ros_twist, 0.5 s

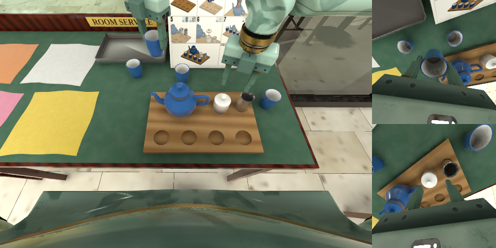R 457 -147 957, 0 0 -100, -35 -94 0, 57. L 594 99 999, 1 1 -100, -51 -86 -1, 57. Base. Head 0 63. Camera 164 0 1270, 45 0 -89, 0 -100 0

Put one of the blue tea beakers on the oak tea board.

right_twist: {linear: {x: 0.014, y: -0.105, z: 0.002}, angular: {x: 0.01, y: 0.00, z: -0.05}}
right_gripper: {position: 0.057}
left_twist: {linear: {x: -0.160, y: -0.064, z: 0.053}, angular: {x: -0.01, y: -0.01, z: -0.06}}
left_gripper: {position: 0.052}
cmd_vel: {linear: {x: 0.000, y: 0.000}, angular: {z: 0.000}}
head: {pan: 0.00, tilt: 0.00}
